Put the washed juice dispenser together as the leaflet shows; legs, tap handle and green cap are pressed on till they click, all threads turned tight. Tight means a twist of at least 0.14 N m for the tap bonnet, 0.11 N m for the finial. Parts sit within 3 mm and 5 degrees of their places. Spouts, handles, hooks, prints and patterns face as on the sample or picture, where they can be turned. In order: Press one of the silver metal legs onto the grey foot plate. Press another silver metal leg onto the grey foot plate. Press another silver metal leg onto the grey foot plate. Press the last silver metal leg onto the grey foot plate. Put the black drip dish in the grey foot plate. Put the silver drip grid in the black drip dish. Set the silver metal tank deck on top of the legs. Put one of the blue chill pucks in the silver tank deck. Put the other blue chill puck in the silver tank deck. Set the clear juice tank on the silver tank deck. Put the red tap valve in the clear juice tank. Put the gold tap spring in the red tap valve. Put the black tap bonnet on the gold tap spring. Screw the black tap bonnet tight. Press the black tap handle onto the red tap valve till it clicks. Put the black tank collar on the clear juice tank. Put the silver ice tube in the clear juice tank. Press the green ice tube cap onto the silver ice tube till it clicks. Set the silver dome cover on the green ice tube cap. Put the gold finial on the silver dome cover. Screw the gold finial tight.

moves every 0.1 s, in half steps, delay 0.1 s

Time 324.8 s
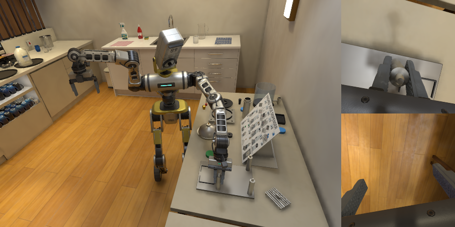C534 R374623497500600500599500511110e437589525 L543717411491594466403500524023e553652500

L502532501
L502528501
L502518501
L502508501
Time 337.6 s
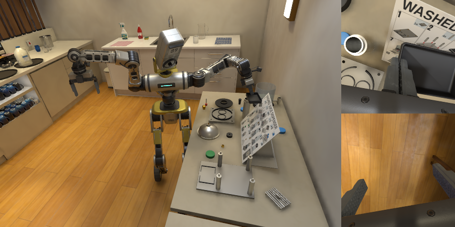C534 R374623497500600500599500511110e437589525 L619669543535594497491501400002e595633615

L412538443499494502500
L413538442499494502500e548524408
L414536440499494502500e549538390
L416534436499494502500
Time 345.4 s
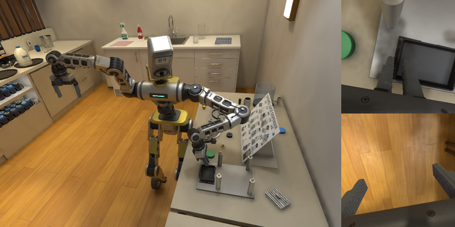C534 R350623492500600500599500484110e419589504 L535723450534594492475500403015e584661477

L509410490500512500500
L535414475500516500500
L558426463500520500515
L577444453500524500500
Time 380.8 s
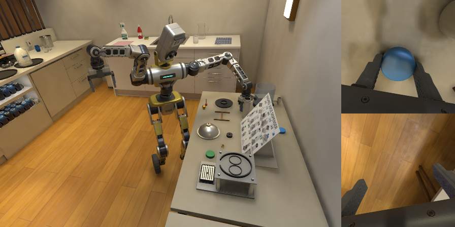C534 R395623509500600500593500536110e448589553 L632734598500600499410500457052e601641651

L500476500
L497456500
L491440497500498500500e488492524
L476430491
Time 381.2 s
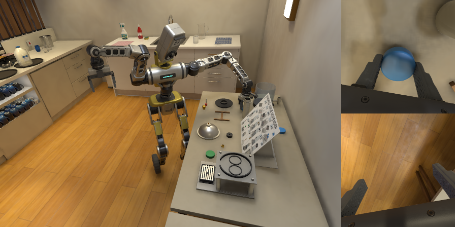C534 R395623509500600500593500536110e448589553 L632729598500600499410500457052e600639653

L453430480501498501500
L431444465501498501500
L419462452500498500500
L417478439500498500500
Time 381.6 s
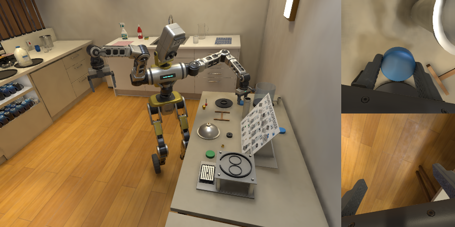C534 R394623509500600500593500536110e448589553 L622714594500600500411500455052e597637658

L421486432500496500500
L428488424500496503500
L435488417499496501500
L443488408
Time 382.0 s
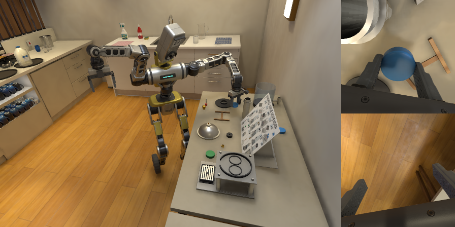C534 R395623509500600500593500536110e448589553 L605710579500600500412500453052e602641649

L453488404500498500500
L463486402
L471482399500498500500e507532399
L481480397500496500500
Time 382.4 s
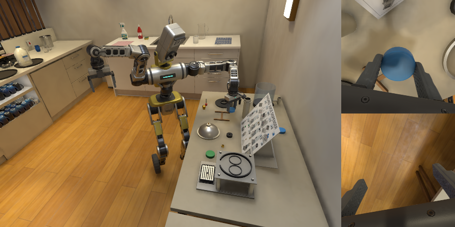C534 R395623509500600500593500536110e448589553 L594707558500600500412500452052e606651629

L491476396
L500476398
L508472398499498499500
L515470399
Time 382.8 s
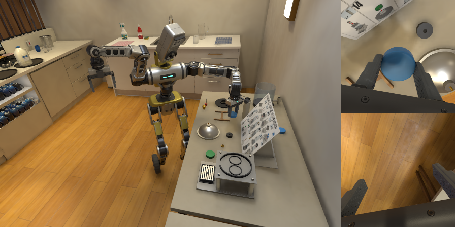C534 R395623509500600500593500536110e448589553 L592702535500600501413500450052e604655606

L521470402
L527470407
L529472417
L523478431
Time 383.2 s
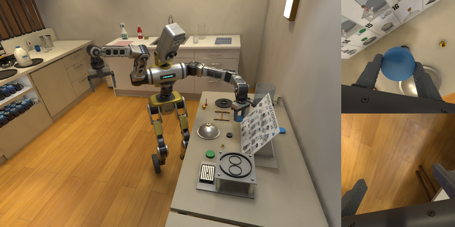C534 R395623509500600500593500536110e448589553 L596696514500600501414500449052e595653585

L518484446
L513490463
L506496479
L501498490
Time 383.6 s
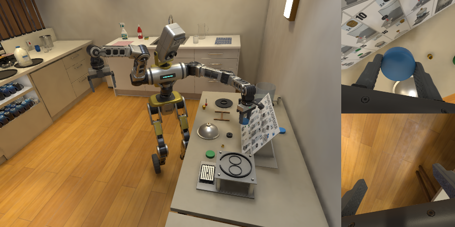C534 R394623509500600500593500536110e448589553 L599692502500600500414500449052e586648571

hold
hold
hold
B504500496
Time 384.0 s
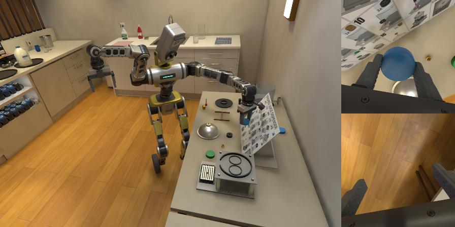C534 R395623509500600500593500536110e448589553 L599692500500600500414500449052e584648570

B515500485
B531499470
L498504493 B544498457
R498504496 B552498449
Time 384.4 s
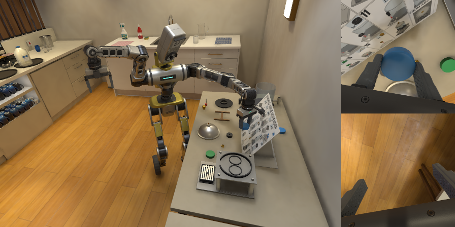C534 R390623506500600500596500530110e447589548 L594691484500600499411500455052e584648559

B554498446
B551498449
B542498458
B529498471
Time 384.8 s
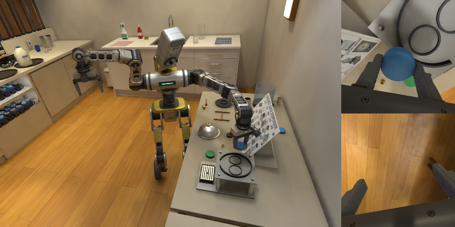C534 R377623498500600500599500514110e440589530 L575692444500600500405500469052e576648520

B513499486
R501496503 L504496505
hold
hold
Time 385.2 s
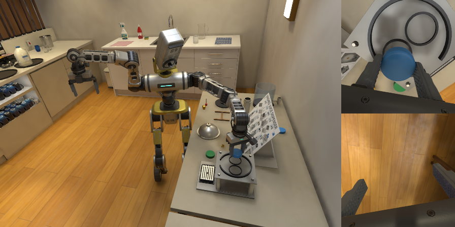C534 R373623496500600500599500510110e437589525 L570692435500600500404500473052e572648506

hold
hold
R502500501 L499500502
hold
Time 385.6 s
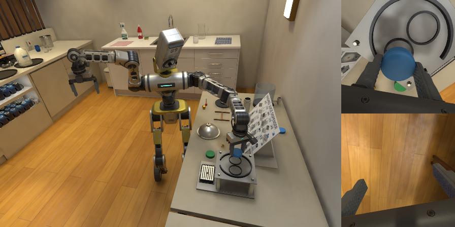C534 R374623497500600500599500511110e437589525 L570692436500600500404500473052e573648507

L500500500
hold
L500500500
L499504502
L499508502
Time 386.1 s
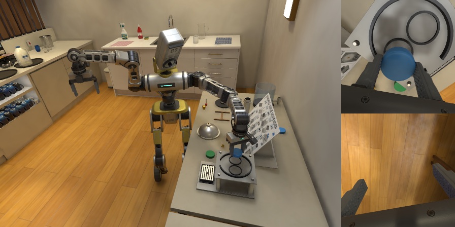C534 R374623496500600500599500511110e437589525 L570692436500600500404500473052e573648507

L499516502
L496520503
L496518503
L499512502
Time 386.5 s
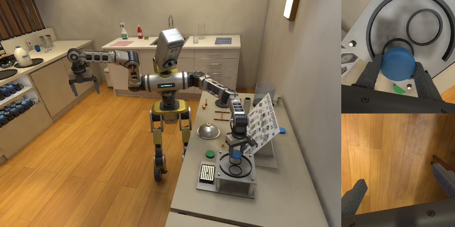C534 R374623496500600500599500511110e437589525 L569695436500600500404500473052e574650508

hold
L500502500
hold
hold
L500510500
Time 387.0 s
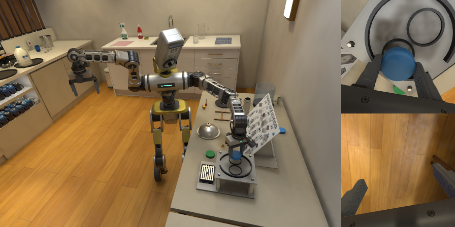C534 R374623496500600500599500510110e437589525 L569697436500600500404500473052e574651508

L500520500
L500526500
L500524500
L500522500
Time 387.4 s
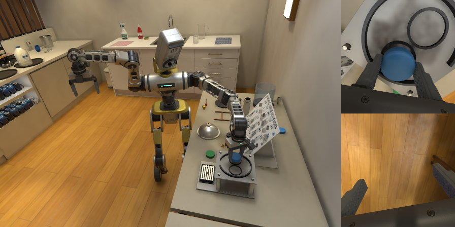C534 R374623496500600500599500510110e437589525 L569701436500600500404500473052e574652508

L500516500
L500508500
hold
hold
L500502500500500500514
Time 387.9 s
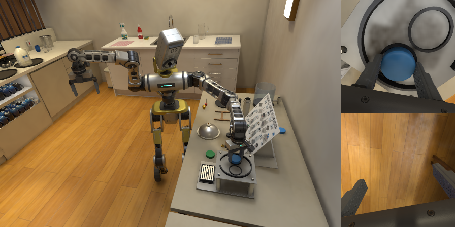C534 R374623496500600500599500510110e437589525 L569704436500600500404500473052e574654508

hold
hold
hold
L500494500
L500486500
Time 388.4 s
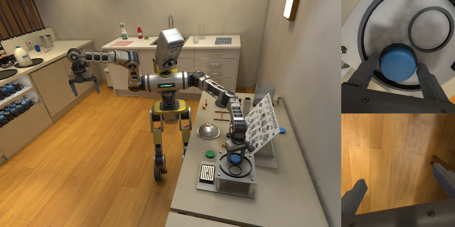C534 R374623496500600500599500510110e437589525 L569704436500600500404500473066e574654508

L501470503
L499454506
L493452526
L486466560
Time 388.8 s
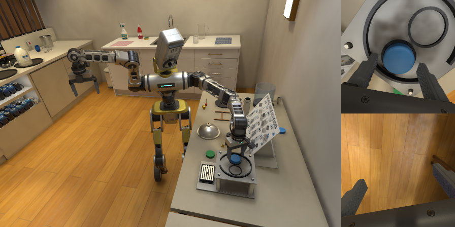C534 R374623496500600500599500511110e437589525 L569698437500600500404500473066e575651509

L481482581
L480496583
L481506576500500500510
L484508564
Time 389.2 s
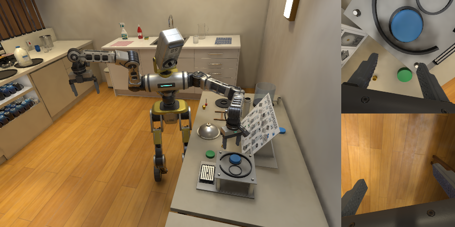C534 R374623496500600500599500511110e437589525 L565693452501600499404500473066e588653519

L489506546
L493504530
L496502516
hold
